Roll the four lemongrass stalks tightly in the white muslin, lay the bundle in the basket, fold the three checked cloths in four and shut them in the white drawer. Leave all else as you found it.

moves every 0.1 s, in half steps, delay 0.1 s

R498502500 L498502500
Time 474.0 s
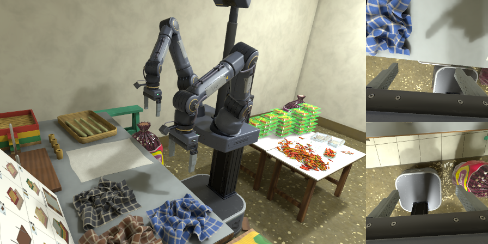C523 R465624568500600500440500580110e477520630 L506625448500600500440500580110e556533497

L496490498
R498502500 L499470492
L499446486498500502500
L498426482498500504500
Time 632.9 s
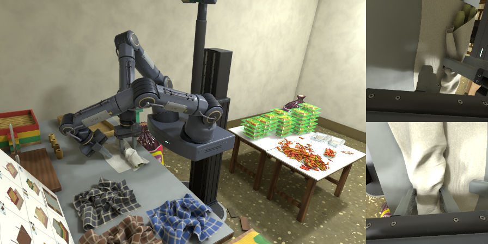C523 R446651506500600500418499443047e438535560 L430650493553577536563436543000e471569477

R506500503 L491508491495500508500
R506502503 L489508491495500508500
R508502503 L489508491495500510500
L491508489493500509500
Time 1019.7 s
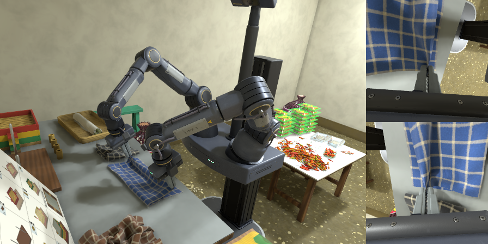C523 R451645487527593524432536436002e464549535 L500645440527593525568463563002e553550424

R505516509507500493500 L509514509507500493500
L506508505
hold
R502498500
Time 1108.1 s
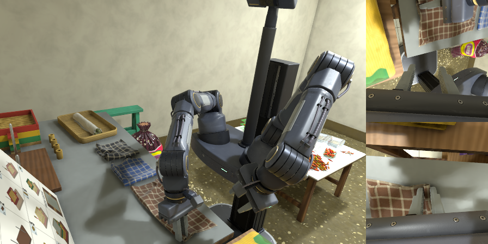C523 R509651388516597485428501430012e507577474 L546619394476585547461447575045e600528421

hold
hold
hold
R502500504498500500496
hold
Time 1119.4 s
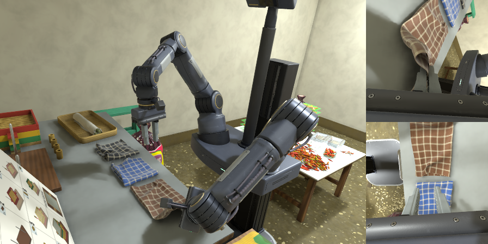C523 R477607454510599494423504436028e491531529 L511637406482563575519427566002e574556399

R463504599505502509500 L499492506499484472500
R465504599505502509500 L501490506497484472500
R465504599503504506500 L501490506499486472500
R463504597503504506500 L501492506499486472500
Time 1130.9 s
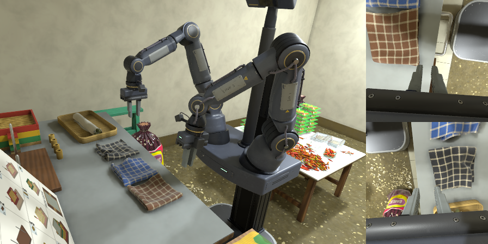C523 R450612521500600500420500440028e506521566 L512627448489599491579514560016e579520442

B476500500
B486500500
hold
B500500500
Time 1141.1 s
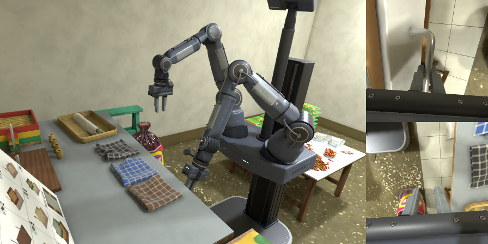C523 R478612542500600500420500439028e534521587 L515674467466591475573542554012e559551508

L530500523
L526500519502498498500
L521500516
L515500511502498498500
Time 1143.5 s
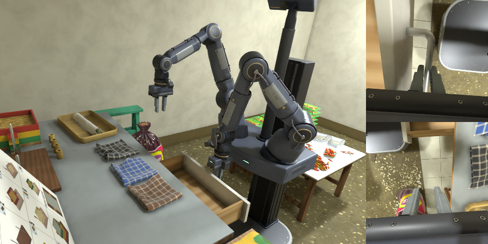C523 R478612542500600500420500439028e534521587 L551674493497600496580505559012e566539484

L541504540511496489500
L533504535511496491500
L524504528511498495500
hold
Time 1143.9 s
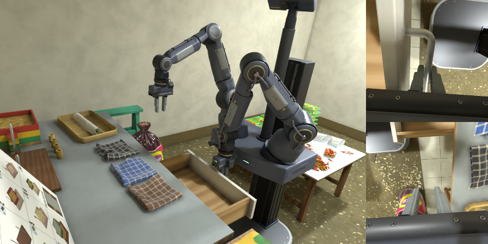C523 R478612542500600500420500439028e534521587 L557674498503600500580497559012e566540480

L506504517
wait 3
L501502508504498500524
L501502506
L502502504
hold
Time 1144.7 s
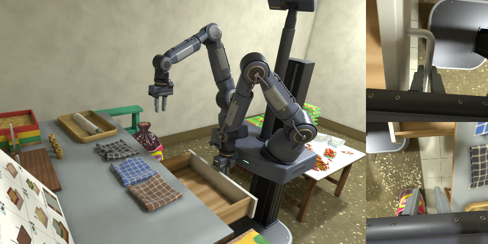C523 R478612542500600500420500439028e534521587 L558674498504600502580496559012e566540479

hold
L500500500502498500500
hold
L502498500
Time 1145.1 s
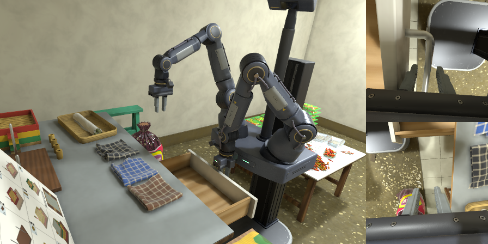C523 R478612542500600500420500439028e534521587 L558674499504600503580495560036e566540478

hold
hold
hold
L502480500e515490471
L500456498e534476455
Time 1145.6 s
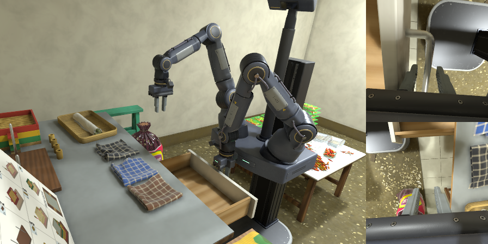C523 R478612542500600500420500439028e534521587 L558674499504600503580495560036e566540478

L500432496e557462447
L500418496
L495414489500496500500
L488418479500490500500
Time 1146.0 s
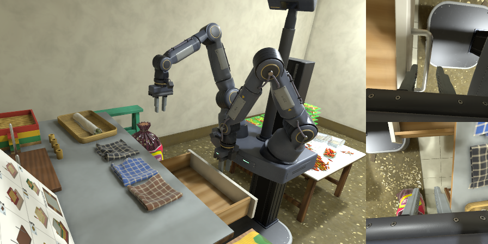C523 R478612542500600500420500439028e534521587 L558661499503600503580495560036e577533468

L479428464500480500500
L470432451500472500500
L467438445500468500500
L465438443498466500500
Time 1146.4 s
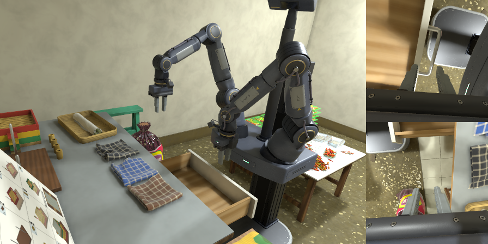C523 R478612542500600500420500439028e534521587 L554646492503600503571496570036e592527460

L465440441498468500500
L465442441498468500500
L461454440500466502500
L461470444500464502500
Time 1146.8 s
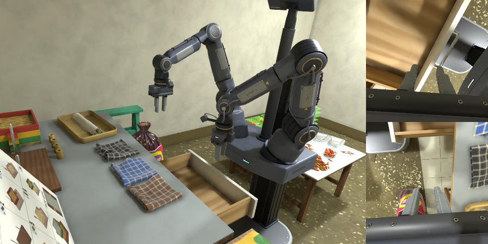C523 R478612542500600500420500439028e534521587 L546633479502600503553496585036e601524457

L457484444500462500500
L457492448500464500500
L457496448502464500500
L455498448502464500500
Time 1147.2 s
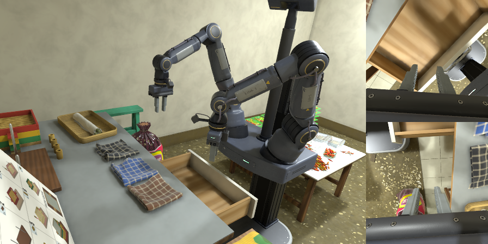C523 R478612542500600500420500439028e534521587 L537629468501600504529496596036e600526455

L455498446502464500500
L455498448500464500500
L455496446500462500500
L455498448500462500500
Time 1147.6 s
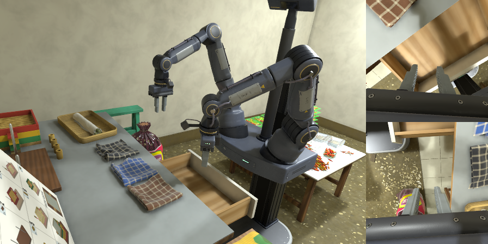C523 R478612542500600500420500439028e534521587 L527628456500600506503494600036e594529452

L455498448502464502500
L455498446502464502500
L453502445502464500500
L450508449500464500500
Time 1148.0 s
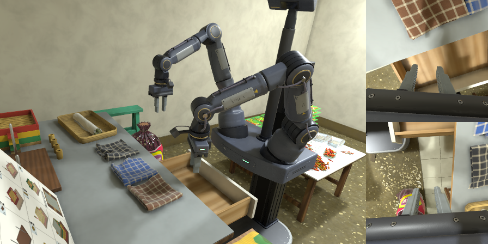C523 R478612542500600500420500439028e534521587 L517628445498600507476493597036e588534450

L446522449500466500500
L442532449500468502500
L440538450500470502500
L444536455498474502500
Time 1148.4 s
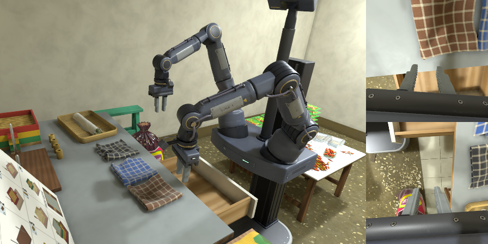C523 R478612542500600500420500439028e534521587 L506632434497600507453493588036e578543448

L459528468498482500500
L474518480500488500500
L489508491500494502500
hold
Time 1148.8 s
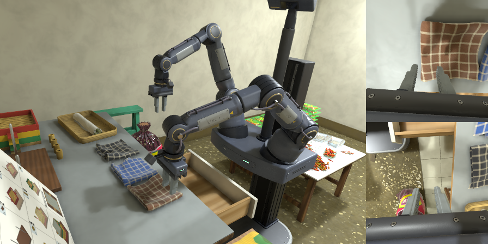C523 R478612542500600500420500439028e534521587 L497639427497600506441493580036e569553447

hold
L502498500500500500500
hold
hold
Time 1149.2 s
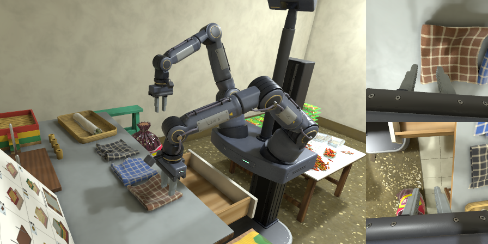C523 R478612542500600500420500439028e534521587 L496639426496600506440493580036e569554447

L500508500
L496516498500498500500
L494528497
L492534497500498500500
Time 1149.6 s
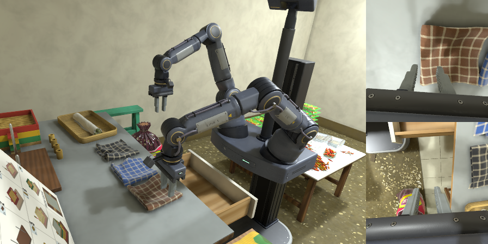C523 R478612542500600500420500439028e534521587 L495641426496600506440493579036e568555447

L494540499500498500500
L496536500
L500526500
L502516500
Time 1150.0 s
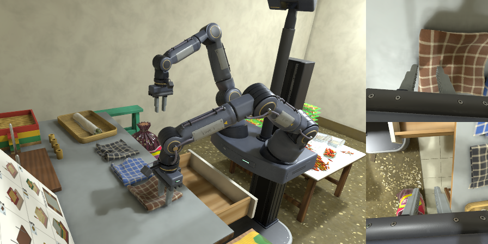C523 R478612542500600500420500439028e534521587 L494649426496600506439493579036e565560446

L502508502
hold
hold
L502498500500500502497
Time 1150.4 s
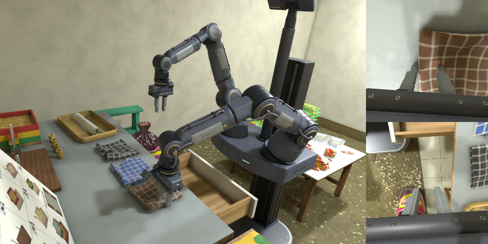C523 R478612542500600500420500439028e534521587 L494651426496600506439493579036e564561446

hold
L500498502500500500492
L497498508
L495498510500500500492
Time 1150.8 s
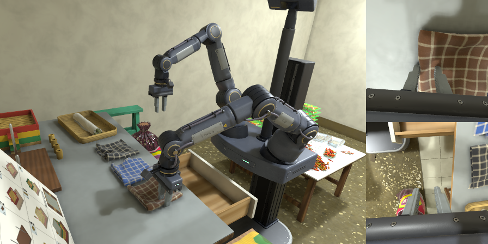C523 R478612542500600500420500439028e534521587 L493651426496600505439493579028e565561446

L495498510
L495498510500500500492
L495498510
L497498508500500500495
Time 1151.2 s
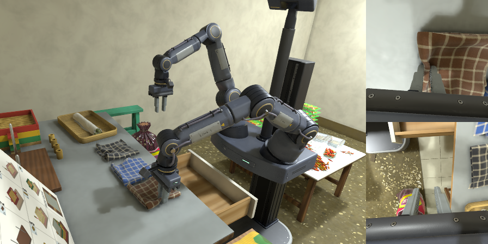C523 R478612542500600500420500439028e534521587 L492651428496600505439493579012e564561447

L500498504
hold
hold
L502484502502500502496
L504468502504500504500
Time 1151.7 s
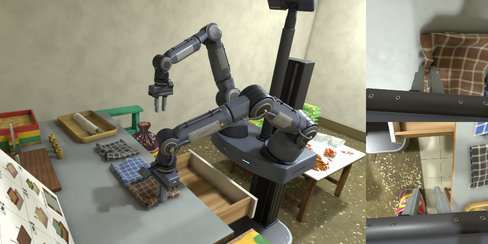C523 R478612542500600500420500439028e534521587 L491651429496600506439493579009e563561448

L506448505507500507500
L507438507509500507500
L507434511508500505500
L509436515508500505500
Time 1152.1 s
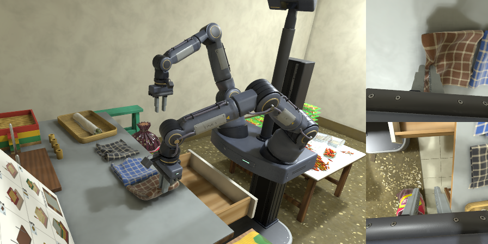C523 R478612542500600500420500439028e534521587 L492640430491599510439486578008e567556446

L506436521508502505500
L508440523508502505500
L508440525508502505500
L512442527507502507500
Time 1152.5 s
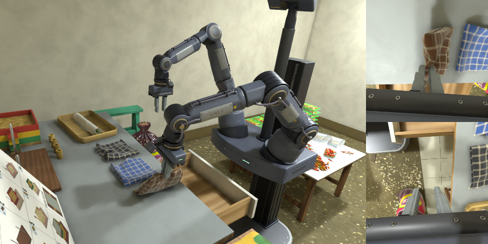C523 R478612542500600500420500439028e534521587 L493627434488598516440480578008e572549447

L519450530506502505500
L527462533506500505500
L537474538
L545486538504500502500
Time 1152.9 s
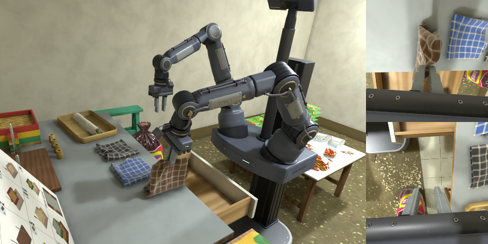C523 R478612542500600500420500439028e534521587 L497618441484597520441475577008e579542448

L548492543504500502500
L550494543504500502500
L552494543504500502500
L552494543
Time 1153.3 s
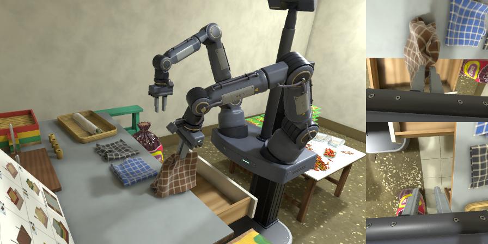C523 R478612542500600500420500439028e534521587 L507617449483596522442472576008e588534450

L552494543504502502500
L550494543
L550500541504500502500
L549506539
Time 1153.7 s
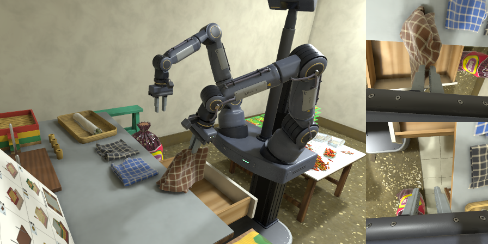C523 R478612542500600500420500439028e534521587 L517616458481595524443470576008e598528452

L549514537504500502500
L549520537504500502500
L543528532504500502500
L538536526
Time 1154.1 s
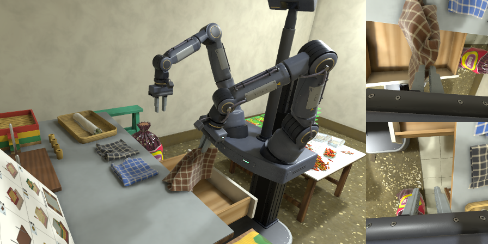C523 R478612542500600500420500439028e534521587 L527619466480594526443467575008e606524454

L527546517502500500500
L518550506502500500497
L512556501502500500497
L506554499500500500497
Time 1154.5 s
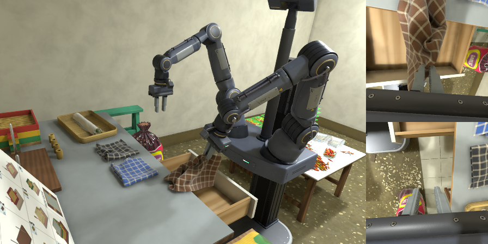C523 R478612542500600500420500439028e534521587 L532629469479594528443465575008e606525453

L504542498500500500497
L502528498500500500497
L502512498500500500497
L502504500498500500497
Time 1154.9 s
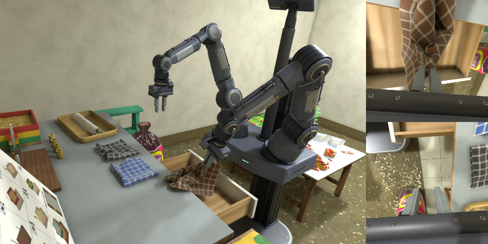C523 R478612542500600500420500439028e534521587 L532638469479594528443465575008e601528450

L502500500498500502497
L502498500500500502497
L502498500
L502498500500500500497
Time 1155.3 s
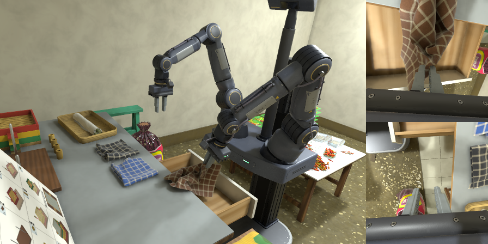C523 R478612542500600500420500439028e534521587 L532638468479594527443465575008e601528450

L502498500500500500497
L502498500500500500497
L502498500500500500497
L502500502500500500497
hold
L502498500500500500497
L502498500500500500497
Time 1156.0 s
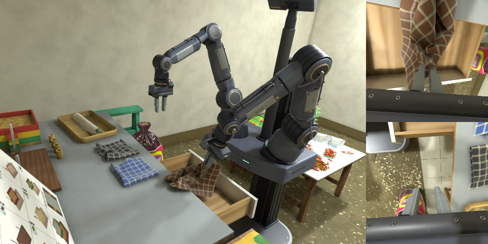C523 R478612542500600500420500439028e534521587 L532638469479594527443466575008e601528450

L502498500500500500497
hold
L502498500500500500497
L502500500500500500497
L500500500500500500497
L498490498498500500497
L494474495496500498497
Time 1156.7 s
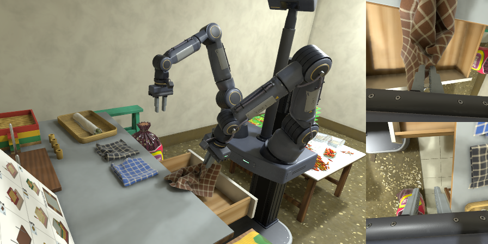C523 R478612542500600500420500439028e534521587 L532638469479594527443466575008e600528450

L489458493494500495500e511492511
L483442490492500495500e511490515
L481434490491500493500
L479428488491500493500
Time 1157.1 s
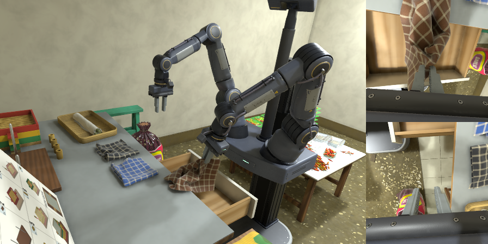C523 R478612542500600500420500439028e534521587 L530630467482595524442470576008e603526452

L479430488491500493500
L477430486491500493500
L475432488491500493500
L471434487491500493500
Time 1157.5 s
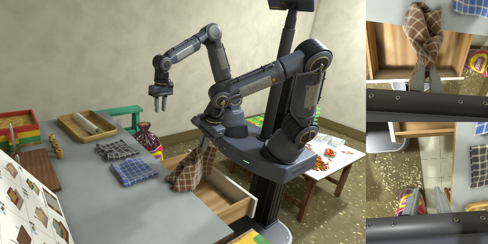C523 R478612542500600500420500439028e534521587 L525616464487598517441478578008e603524457

L471436485491500493500
L471438485491500493500
L471436485491500493500
L471436485491500493500
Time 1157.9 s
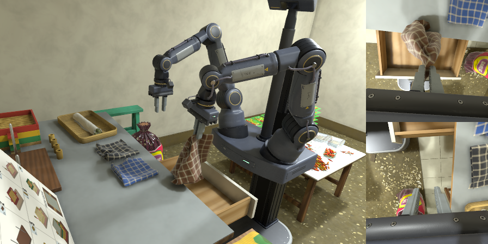C523 R478612542500600500420500439028e534521587 L519602461492599511440487579008e599524459

L475434486492500495500
L481430488492500495500
L489430491492502495500
L492432495492502495500
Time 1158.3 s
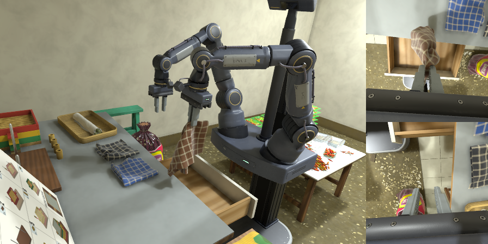C523 R478612542500600500420500439028e534521587 L513588458496600505439494579008e593525462

L494444495494500495500
L496458498
L500476498498500498500
L502490498498500500500
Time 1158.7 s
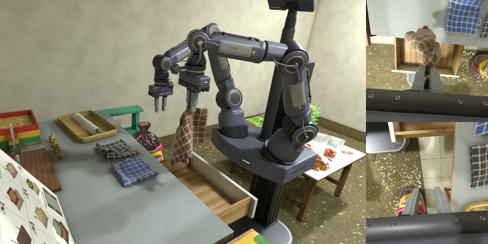C523 R478612542500600500420500439028e534521587 L511577457500600501440499580008e589526464

hold
hold
L504498500
hold
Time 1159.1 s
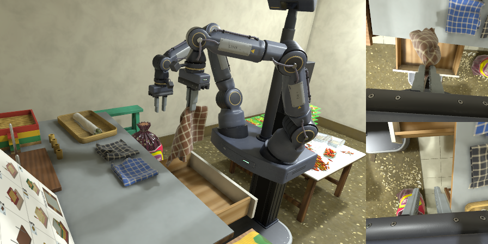C523 R478612542500600500420500439028e534521587 L511575457500600500440500580008e589527465

hold
hold
L502498500
hold
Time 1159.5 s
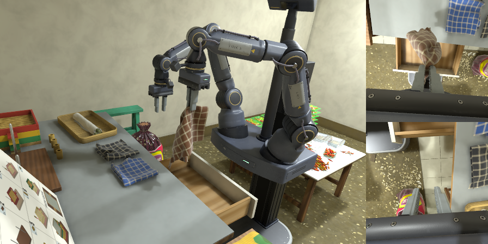C523 R478612542500600500420500439028e534521587 L511575457500600500440500580008e589526465

hold
hold
hold
hold
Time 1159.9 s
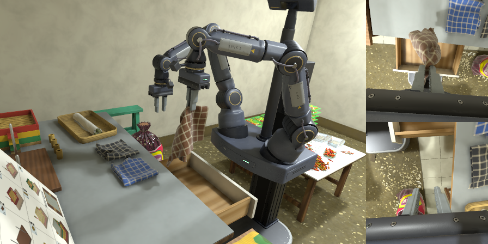C523 R478612542500600500420500439028e534521587 L511575457500600500440500580008e589526465

hold
hold
hold
hold
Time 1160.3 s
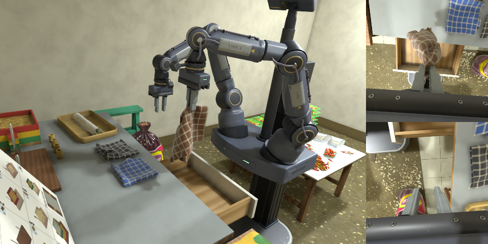C523 R478612542500600500420500439028e534521587 L511575457500600500440500580008e589526465

hold
hold
hold
hold
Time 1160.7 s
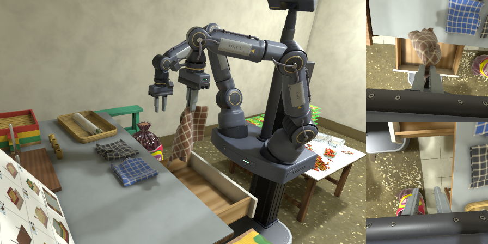C523 R478612542500600500420500439028e534521587 L511575457500600500440500580008e589526465

hold
hold
hold
hold
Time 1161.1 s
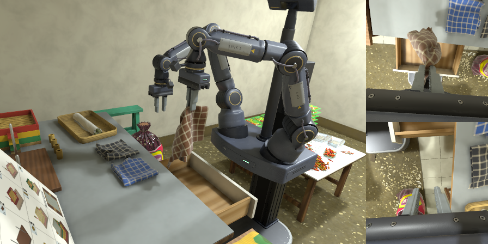C523 R478612542500600500420500439028e534521587 L511575457500600500440500580008e589526465

hold
hold
hold
hold
hold
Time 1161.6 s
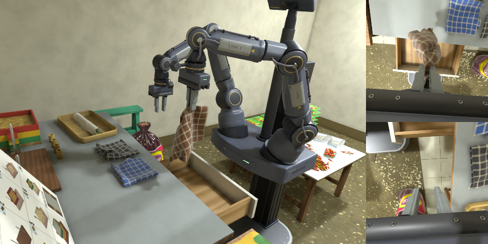C523 R478612542500600500420500439028e534521587 L511575457500600500440500580008e589526465

hold
hold
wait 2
R494502481498500502512 L515496489
R484506460498500504500 L526494474
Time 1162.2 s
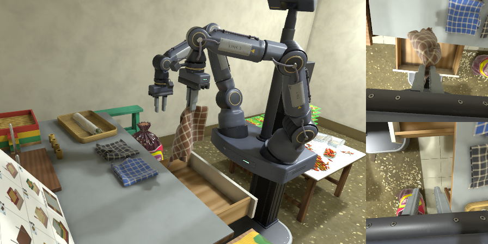C523 R478612542500600500420500439028e534521587 L511575457500600500440500580008e589526465

R476512436497500506500 L540492456
R469514423495500508500 L549494446
R465516418493500507500 L553492443
R464516416493500507500 L556490441
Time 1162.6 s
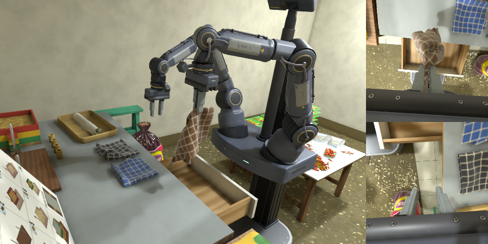C523 R473614530497600498421496439040e527524582 L518574450500600500440500580008e595524462

R464516414493500507500 L553490443
R466516414495500510500 L553490443
R464518416495500510500 L553492443
R464516416493500509500 L553492443
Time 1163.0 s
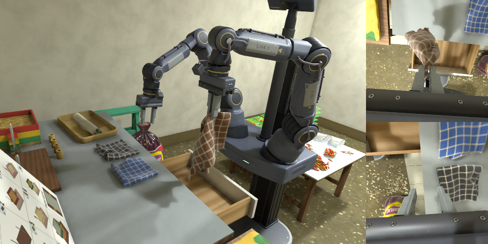C523 R465618512492599494421490440040e517529571 L529573437499600500440499580008e604523459

R464516416493500507500 L553492443
R466516416493500507500 L553490443
R468518417493500507500 L553490443
R470520415493500507500 L553490443
